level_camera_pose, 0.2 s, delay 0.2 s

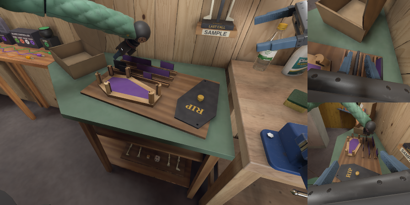R 293 138 421, -84 38 38, 28 -28 92, 110. L -196 361 748, -66 68 32, 43 0 90, 32. Camera 398, 0 69 72, 100 0 0
R573534355416538538528472592110 L451590437434568532543500590032

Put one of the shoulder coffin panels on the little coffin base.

R573535355416538538528472592110 L451599437433568531542500591032
